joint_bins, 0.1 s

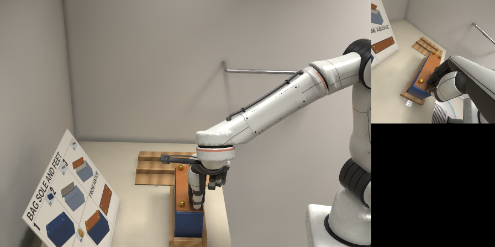R joints -28 9 110 -63 92 96, 523 96 140, 2 0 -100, 14 -99 0, 5, tips 21 54 176, 34 79 177, 8 83 177, -14 57 87, -30 57 78. Torso joints 435. Base. Camera 431 1058 862, 12 -89 -45, -99 -16 4

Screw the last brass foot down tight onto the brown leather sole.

134 141 110 131 157 142 0 128 128 128 128 129 129 128 128 128 128 128 128 128 128 128 128 128 128 128
